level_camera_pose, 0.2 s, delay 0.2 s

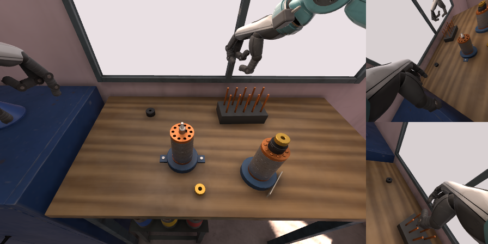R 146 212 406, -13 99 -1, -46 -5 89, 10, tips 17 29 106, 18 66 108, 6 44 74. L -283 189 234, 0 100 0, -51 0 -86, 48, tips 15 -3 124, 15 -90 125, 6 -44 74. Base. Head 1 46. Camera 1266, 0 72 69, 100 0 0
R536553352487599499454495589010t500500500i500500500m500500500 L429547309500600500449500414048t500500500i500500500m500500500 B500500500 E500500

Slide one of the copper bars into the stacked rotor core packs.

R538568353494600505429492569008t500503499i501495499 L429547309500600500448500414049t500501500m500500499
